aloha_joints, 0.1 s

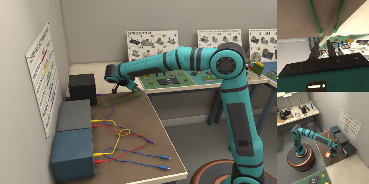R joints 28 18 96 -43 92 125, 588 -450 54, -61 -45 -65, 60 -80 0, 26. Base. Camera 638 604 663, -4 -86 -51, -100 3 4
[0.485, 0.317, 1.679, -0.752, 1.597, 2.181, 0.24, 0.000, 0.000, 0.000]

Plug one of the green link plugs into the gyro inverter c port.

[0.487, 0.331, 1.688, -0.758, 1.602, 2.204, 0.24, 0.000, 0.000, 0.000]
